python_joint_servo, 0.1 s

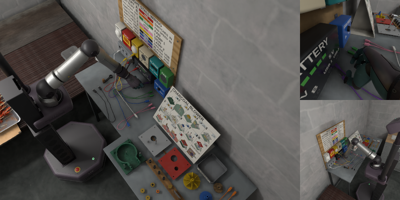R joints 4 64 4 91 77 -44 12, 649 -137 28, 55 -7 -83, -4 -100 6, 10, tips 17 29 106, 17 65 108, 6 43 75, -10 40 66, -22 39 59. Torso joints 754. Base. Camera 27 -1000 1634, 32 39 -87, 79 -61 1
arm.servo_j([0.073, 1.118, 0.066, 1.583, 1.346, -0.760, 0.209])
arm.gripper.move(0.010)
arm.move_thumb(0.017, 0.029, 0.106)
arm.move_index(0.017, 0.065, 0.108)
arm.move_middle(0.006, 0.043, 0.075)
arm.move_ring(-0.010, 0.040, 0.066)
arm.move_little(-0.022, 0.039, 0.059)
torso.move(0.754)
base.move(0.000, 0.000, 0.000)

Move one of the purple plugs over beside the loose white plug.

arm.servo_j([0.073, 1.175, 0.072, 1.490, 1.374, -0.756, 0.167])
arm.gripper.move(0.011)
arm.move_little(-0.021, 0.039, 0.060)
